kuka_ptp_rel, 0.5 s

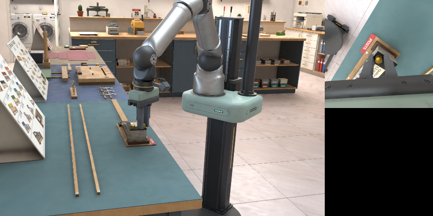R joints -19 43 -16 85 13 54 87, 626 89 70, 0 0 -100, 100 5 0, 21. Torso joints 529. Camera 1545 837 471, -78 -57 -28, -60 80 4

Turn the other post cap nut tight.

PTP_REL {A1 9.57, A2 -0.72, A3 14.54, A4 -0.28, A5 -12.25, A6 -0.50, A7 -54.63}
